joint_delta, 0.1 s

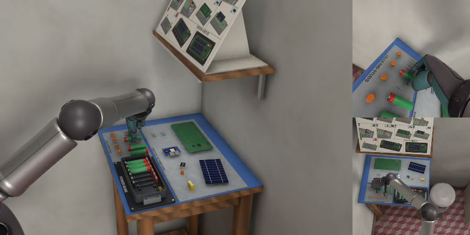R joints 21 53 53 72 -7 49 -58, 633 194 15, 1 4 -100, 30 95 4, 5, tips 15 32 124, 15 60 126, 7 44 70, -10 40 62, -21 40 56. Torso joints 485. Base. Camera -9 -928 771, 53 71 -47, 80 -60 0

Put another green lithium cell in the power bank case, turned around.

R502490501499503506507495t501512496i502487496m500500497r500500497l500500498 B500500500
